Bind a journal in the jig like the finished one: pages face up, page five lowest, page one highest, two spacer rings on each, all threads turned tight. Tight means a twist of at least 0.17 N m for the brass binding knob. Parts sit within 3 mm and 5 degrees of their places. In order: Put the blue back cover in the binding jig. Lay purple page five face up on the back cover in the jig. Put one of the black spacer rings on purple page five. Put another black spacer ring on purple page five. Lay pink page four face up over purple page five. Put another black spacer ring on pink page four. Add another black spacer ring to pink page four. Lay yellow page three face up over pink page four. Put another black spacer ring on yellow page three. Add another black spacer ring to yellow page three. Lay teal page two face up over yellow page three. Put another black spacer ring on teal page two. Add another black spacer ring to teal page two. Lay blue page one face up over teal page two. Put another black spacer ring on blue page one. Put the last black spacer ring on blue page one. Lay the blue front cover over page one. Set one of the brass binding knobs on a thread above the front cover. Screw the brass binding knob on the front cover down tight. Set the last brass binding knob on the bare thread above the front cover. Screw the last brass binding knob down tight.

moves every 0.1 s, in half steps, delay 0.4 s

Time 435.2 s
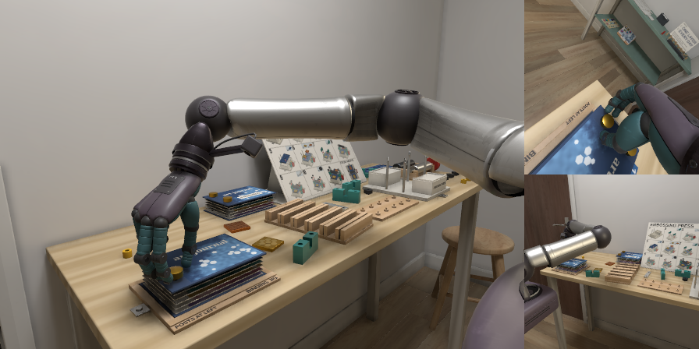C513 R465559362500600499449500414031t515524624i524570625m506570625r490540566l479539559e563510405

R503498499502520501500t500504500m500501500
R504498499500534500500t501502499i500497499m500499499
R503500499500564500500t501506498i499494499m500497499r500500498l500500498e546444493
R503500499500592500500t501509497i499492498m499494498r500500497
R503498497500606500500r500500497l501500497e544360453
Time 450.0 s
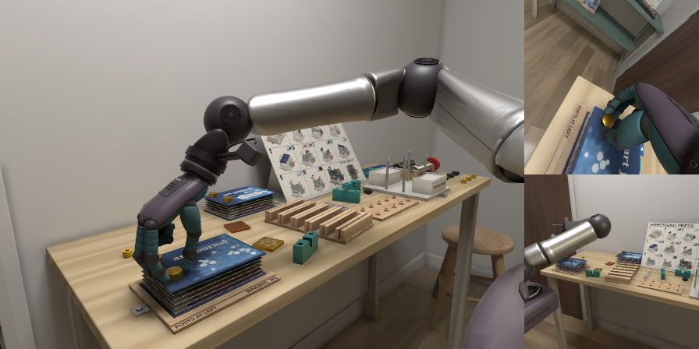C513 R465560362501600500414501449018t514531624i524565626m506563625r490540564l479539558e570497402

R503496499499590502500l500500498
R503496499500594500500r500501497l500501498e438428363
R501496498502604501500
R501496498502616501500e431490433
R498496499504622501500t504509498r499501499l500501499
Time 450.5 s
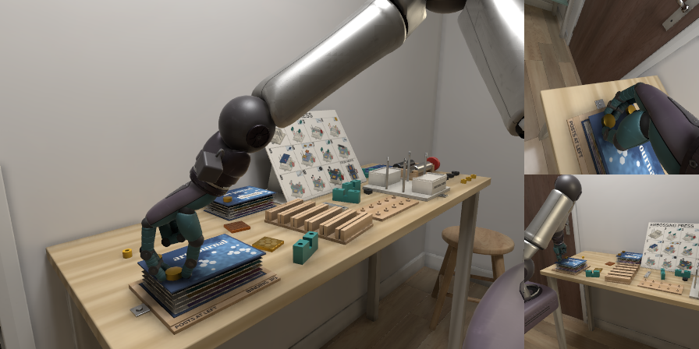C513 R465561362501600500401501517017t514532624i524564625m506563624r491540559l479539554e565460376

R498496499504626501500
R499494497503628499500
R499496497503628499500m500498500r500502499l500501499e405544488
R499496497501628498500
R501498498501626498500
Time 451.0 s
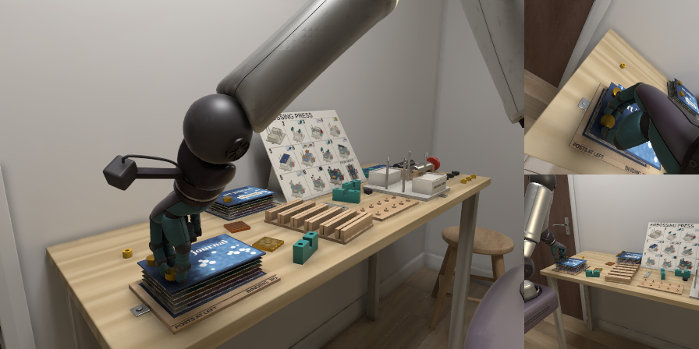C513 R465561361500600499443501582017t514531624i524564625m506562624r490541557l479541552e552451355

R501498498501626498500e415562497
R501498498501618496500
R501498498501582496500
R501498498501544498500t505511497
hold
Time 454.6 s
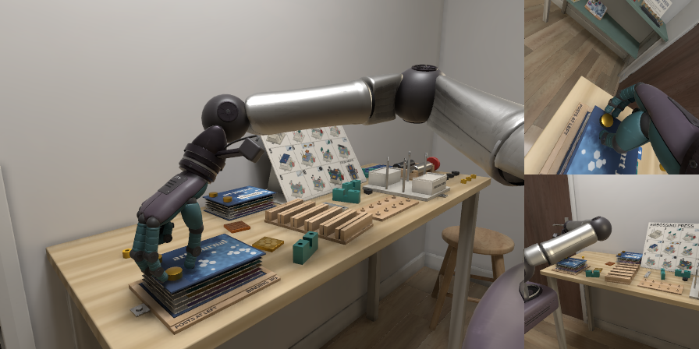C513 R465559363500600500429500429031t515524624i524570626m506570625r490540566l479539560e568503404

hold
hold
Rt500504500i500495500m500495500
Rt500505500
Ri500494500m500495500
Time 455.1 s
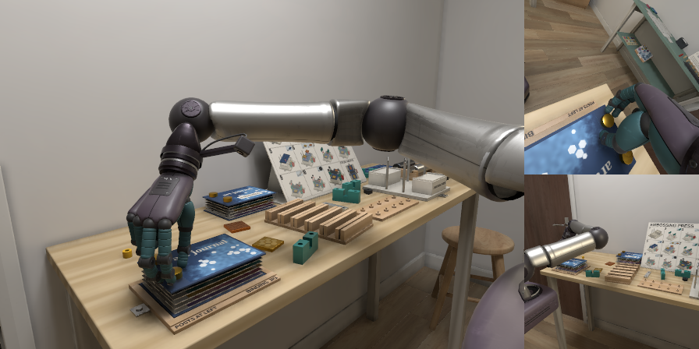C513 R465560362500600500472499404031t515524624i524570626m506570625r490540566l479539560e556512403

Rt500504500i500499500m500495500
Rt500504500m500499500
Rt500504500
Rt500503499i499495499m500497499r500500499
Rt500506498i499492498m500494498r500500497l500501498
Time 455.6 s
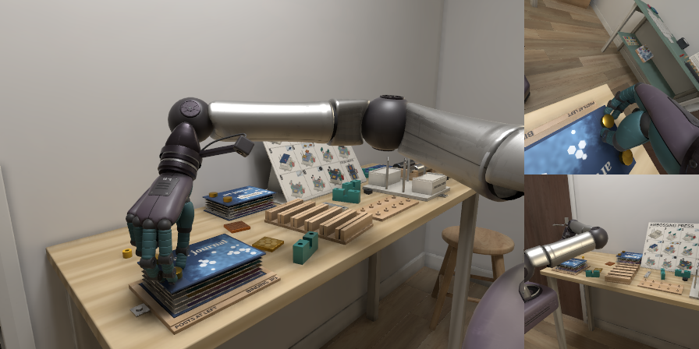C513 R465560362500600500472500404022t515529624i524566626m506565626r490540566l479539560e556512403

Rt501509497i499491498m500492497l501500497
R503500499500502500500t500506498i499494498m500495498r500500497l501501497
R502498501500506500500r500500497l501501498
R504498501500518500500i499495499m500496499r500500497l500500498e515500505
R504498501500532500500r500500497l500500498
R504498501500564500500t501508498r500500497l500500498
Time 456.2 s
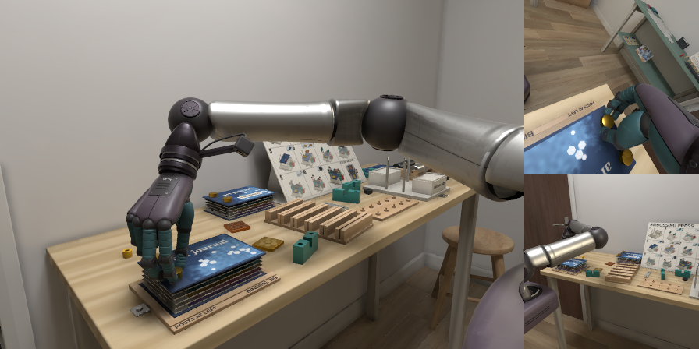C513 R465560362500600500472500404018t515531624i524564626m507563625r490540564l479539558e556512403

R504500499500596500500t502509498i499494498m499495498l500501498e577432501
R504500499500616500500t502510497m499494497r500501498l500501498
R505500497499622502500l500501498e564360461
R503498497499616502500i499493498m500495498r500501498
R503500497499606502500t502509498r499501499l500501499
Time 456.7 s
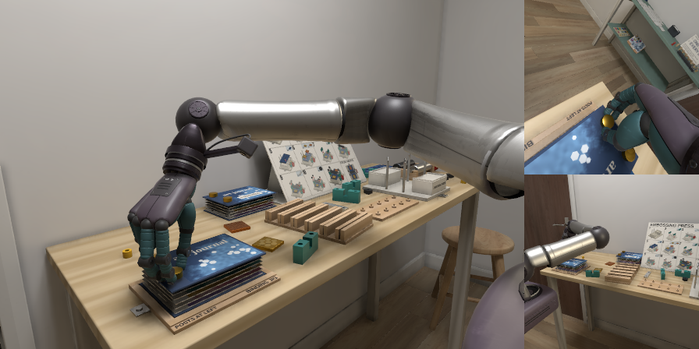C513 R465560362500600500456500410018t514530624i524564626m507564626r490540559l479540554e560510404

R503500497499600502500e473310364
R503500497501596503500i499494499r500502499
R503498497499594502500e437352324
R505496497499594502500
R503496499499602502500t504511497i499496499m500496499e436434369
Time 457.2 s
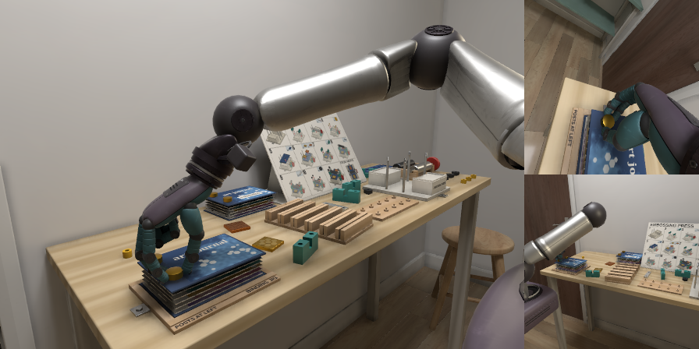C513 R465560362501600500404501472017t514531624i524563625m506563625r490541557l478542551e571481395

R503496499502612501500
R501496498502620501500
R499496497504628501500e416514459
R499496497502632501500
R499498497503634499500
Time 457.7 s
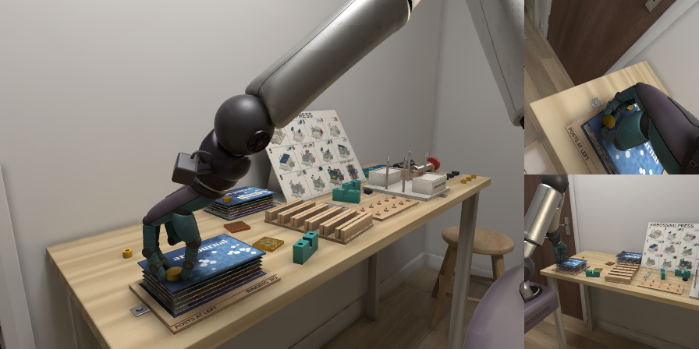C513 R465560361501600499408501539017t514531624i524563626m506563625r490543556l478542551e560452362

R501498498501634498500e399552488
R501500498501634496500
R501500498501634498500
R501500498501630498500e416566499
R501498498499598497500
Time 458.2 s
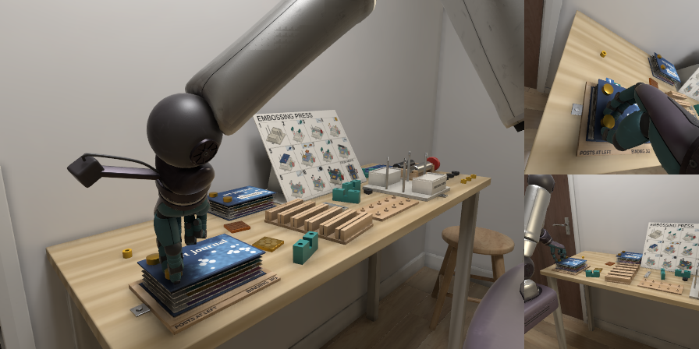C513 R465560362499600499475501597017t515530624i524563626m506562625r490543556l478542551e543454352

R501498498499556497500
hold
hold
Rt503509498m500496499
Rt502507498i499497499m500497499
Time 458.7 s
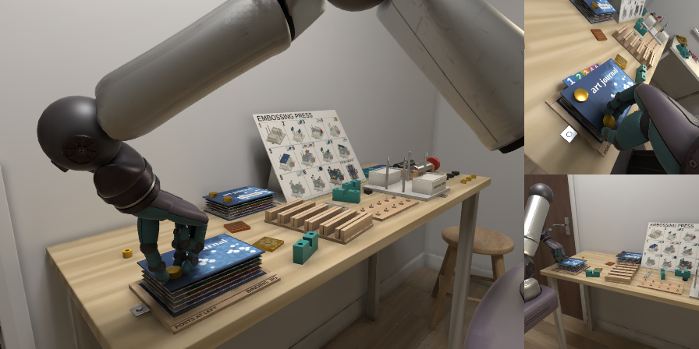C513 R464560361499600500565500576017t515530624i524562625m506563625r490543556l478542551e525466351

hold
Rt502506499
R503498499500498500500t501502500i500498500m500499500
R502498501500492500500t500499500i500501500m500501500
R502496501500474500500t500497500i500503500m500503500
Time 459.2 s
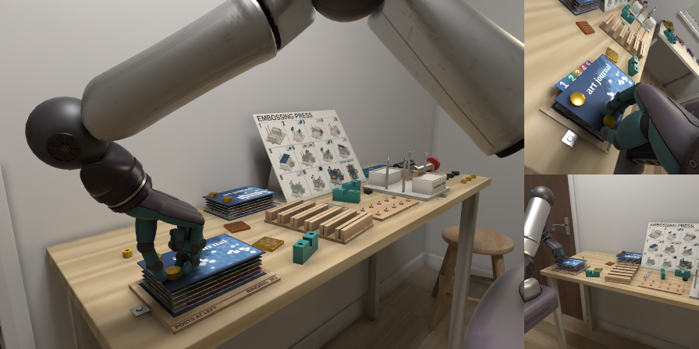C513 R464560361500600500569500572018t516530624i524563626m506563626r490543556l478542551e524467352

R502496501500454500500t500496500i500504500m500504500
R502496501500424500500t500494500i500506500m500505500r500498504l501498502e542464500
R504496499500396500500t499497500i500504500l500499503
R504496499500376500500m500502499r500498507l500498505
R506498500500368500500e591446511
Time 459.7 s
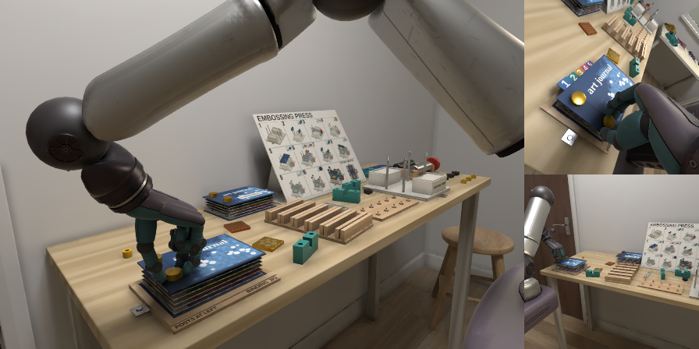C513 R464560361500600500565500576021t516529624i524565626m506566626r490543556l478542551e525466351

R506498500500364500500r500500504
R506498500500364500500r500500502l500500502
R505498497499364502500r500500502e595468525
R505498497499366502500l501500502
R506498500499376502500e577502557
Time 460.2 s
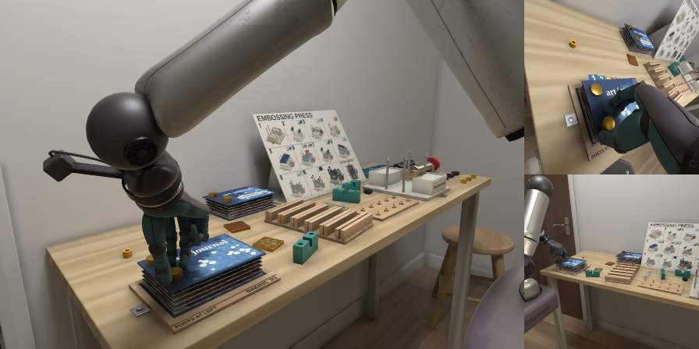C513 R464560362500600500499500600031t515524624i524570626m506570625r490540563l478540556e538457352

R504498501499390502500e569528588
R503498503499402502500l500500501
R501498504499408504500e568596653
R498494506499410504500
R501494504499410504500
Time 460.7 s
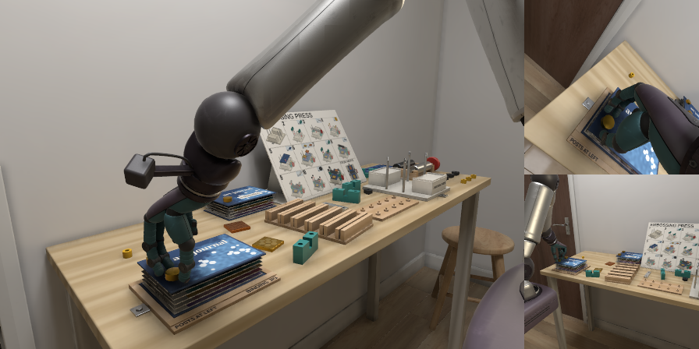C513 R465560361502600500416501555031t515524624i524570626m506570625r490540566l479539559e556451358

R501494504499404502500
R501496503499396502500e512696617
R501498503497386501500
R501500503498376499500
R502502501497388501500e430624524
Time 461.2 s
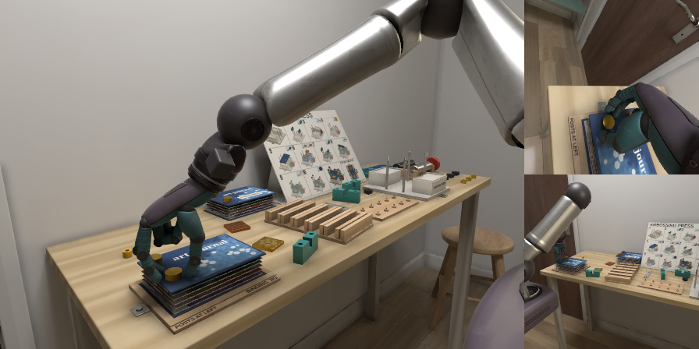C513 R465560362501600501401501489031t515524624i524570626m506570625r490540566l479539560e569471387

R501502498499424502500
hold
hold
hold
hold
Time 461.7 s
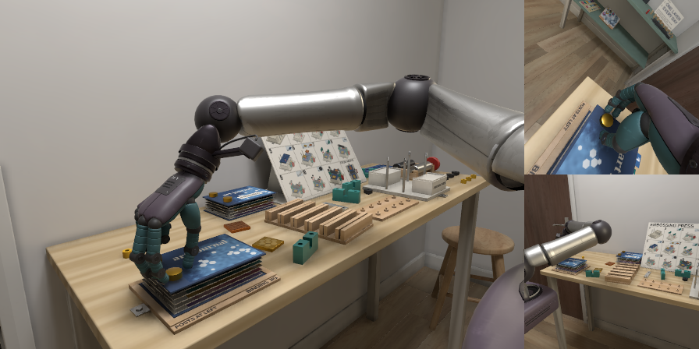C513 R465560362500600500438500421031t515524624i524570626m506570625r490540566l479539560e565506404

Rt500504500i499494499m500496500
R503500497500502500500t500505500m500490500
R503500497500506500500i500494500m500496500
R503498499500510500500t500504500i500501500m500495500
R502498501500520500500t500504500i500502500m500501500
R503498499500534500500t500501500i500497500m500499500
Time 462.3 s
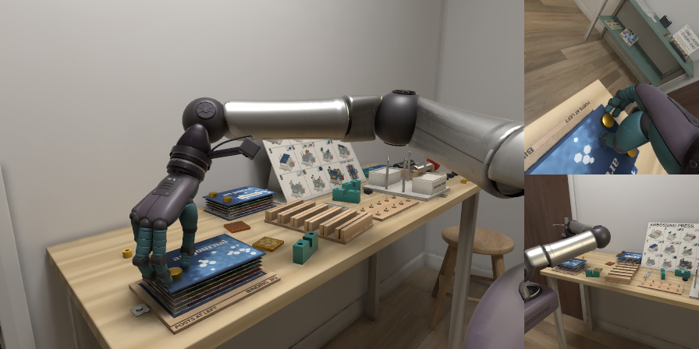C513 R465560362500600500452500412029t515525624i524569626m506569625r490540566l479539560e562510404

R503500499500564500500t501505498i499494499m500497498r500500499l500500499
R503500497500592500500t501503499i499495499m500498499r500500497l500500497e555402479
R505500497500608500500t501505498
R505500497499610502500t501506498r500500497l501500497e524330424
R503500497499604502500t502507498i500496499m500498499r500500497
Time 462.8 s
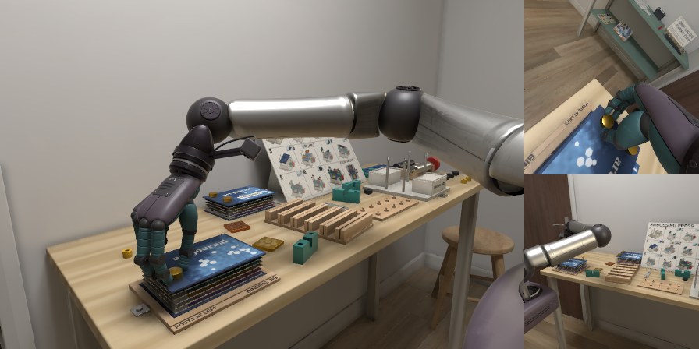C513 R465560362500600500443500418021t515530625i524566626m506564625r490540566l479539560e564508404

R503500497499598502500t502508498i500495499m500497499l501501498
R503500497500594500500t502509498m500496499r499500497l500501498e444330330
R503498497500594500500t503510498i499495499l500500498
R503498499500594500500r500501497l500500498e437406346
R502496501501598503500l500501498
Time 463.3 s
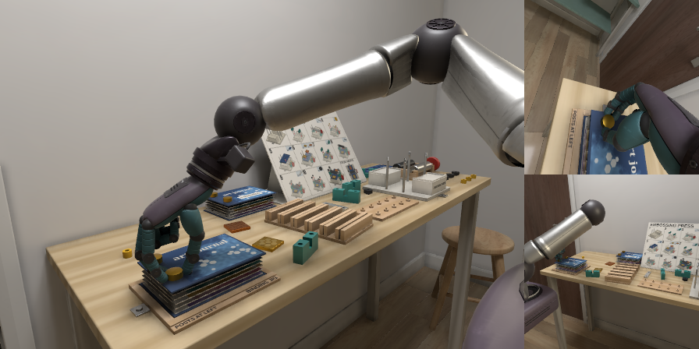C513 R465560362501600501403501475019t514530624i524564625m506563625r491540562l479539556e571479394

R500496500501606503500e437476420
R500496500502616501500m500495498r499501499l500501499
R500496500502622501500
R500496500502624501500
R501498498503626499500r500501499l500500499e409538484
